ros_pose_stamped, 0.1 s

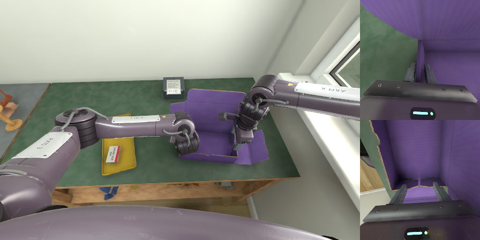R 468 -197 79, 1 0 -100, 100 1 1, 70. L 486 36 33, 58 13 -80, -2 -98 -18, 23. Base. Head 6 54. Camera 126 7 671, 58 6 -81, 10 -100 0
right_pose: {position: {x: 0.4685, y: -0.1969, z: 0.0789}, orientation: {x: 0.704, y: 0.711, z: 0.005, w: 0.002}}
right_gripper: {position: 0.0704}
left_pose: {position: {x: 0.4857, y: 0.0364, z: 0.0326}, orientation: {x: -0.948, y: 0.037, z: -0.304, w: 0.082}}
left_gripper: {position: 0.0228}
base: {forward: 0.0000, left: 0.0000, turn_left: 0.000}
head: {pan: 0.098, tilt: 0.948}

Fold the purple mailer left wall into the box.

right_pose: {position: {x: 0.4637, y: -0.1994, z: 0.0643}, orientation: {x: 0.702, y: 0.712, z: 0.001, w: -0.002}}
right_gripper: {position: 0.0722}
left_pose: {position: {x: 0.4871, y: 0.0387, z: 0.0325}, orientation: {x: -0.946, y: 0.043, z: -0.305, w: 0.101}}
left_gripper: {position: 0.0224}
